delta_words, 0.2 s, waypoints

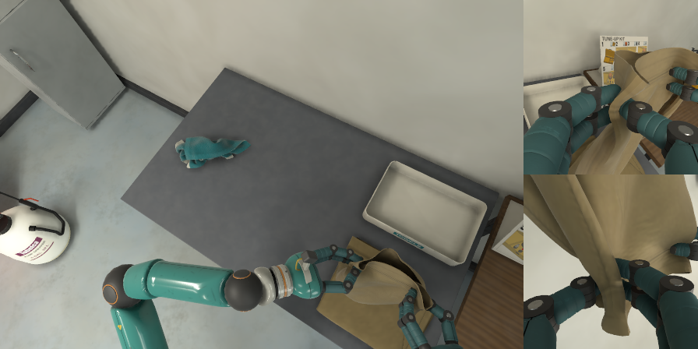R 227 716 29, -16 29 94, -96 -25 -9, 0, tips 0 -10 143, 12 6 146, -12 8 147. L 117 718 99, 93 29 24, 32 -25 -92, 0, tips 0 12 145, 12 2 145, -12 -1 145. Base. Camera 1170, -9 92 39, 99 10 0

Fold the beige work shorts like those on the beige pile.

R left 1 up 18 away 1 cw 1t500525485i500477487m500475486 L left 5 up 17 away 3 tipaway 0t500469481i500521487m500521487 B500500500
